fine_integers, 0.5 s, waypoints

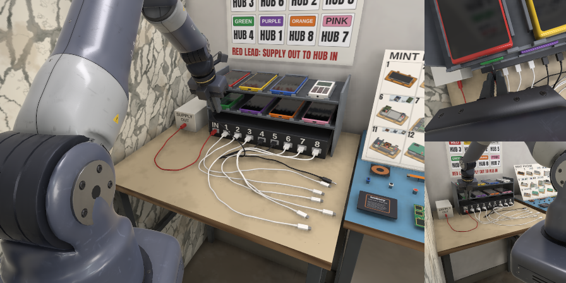R 683 -130 120, 37 -18 -91, -42 -91 0, 8. Base. Camera -161 -204 471, 87 10 -49, 7 -100 -7
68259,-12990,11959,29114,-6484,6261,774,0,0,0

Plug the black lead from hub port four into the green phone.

69761,-13739,11934,29066,-6483,6372,43,-2,3,0
